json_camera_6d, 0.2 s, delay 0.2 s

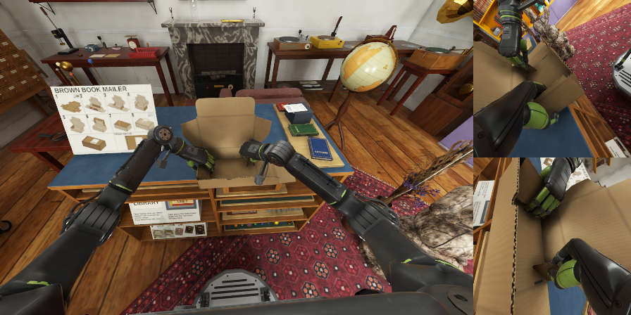R 53 5 686, 8 28 96, -85 -48 21, 0, tips 12 42 121, 16 53 126, 6 45 63, -10 43 56, -22 42 51. L -153 57 677, -1 63 78, -100 3 -3, 31, tips 15 -41 123, 21 -88 125, 4 -85 125, -12 -92 121, -27 -87 109. Base. Head -4 47. Camera 1393, 0 -68 -73
{"right": {"position": [0.053, 0.005, 0.686], "rotation": [-0.515, 0.834, -0.201, -0.854, -0.476, 0.210], "gripper": 0.000, "thumb": [0.012, 0.042, 0.121], "index": [0.016, 0.053, 0.126], "middle": [0.006, 0.045, 0.063], "ring": [-0.010, 0.043, 0.056], "little": [-0.022, 0.042, 0.051]}, "left": {"position": [-0.153, 0.057, 0.677], "rotation": [0.046, 0.775, -0.630, -0.999, 0.032, -0.034], "gripper": 0.031, "thumb": [0.015, -0.041, 0.123], "index": [0.021, -0.088, 0.125], "middle": [0.004, -0.085, 0.125], "ring": [-0.012, -0.092, 0.121], "little": [-0.027, -0.087, 0.109]}, "base": [0.000, 0.000, 0.000], "head": [-0.069, 0.819]}

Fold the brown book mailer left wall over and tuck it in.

{"right": {"position": [0.053, 0.008, 0.688], "rotation": [-0.511, 0.834, -0.209, -0.856, -0.470, 0.215], "gripper": 0.000, "thumb": [0.018, 0.075, 0.102], "index": [0.026, 0.012, 0.098], "middle": [0.006, 0.045, 0.062], "ring": [-0.011, 0.043, 0.056], "little": [-0.021, 0.041, 0.052]}, "left": {"position": [-0.152, 0.055, 0.675], "rotation": [0.045, 0.778, -0.626, -0.999, 0.035, -0.028], "gripper": 0.016, "thumb": [0.018, -0.071, 0.108], "index": [0.021, -0.066, 0.124], "middle": [0.004, -0.080, 0.124], "ring": [-0.012, -0.087, 0.121], "little": [-0.027, -0.088, 0.109]}, "base": [0.000, 0.000, 0.000], "head": [-0.068, 0.819]}
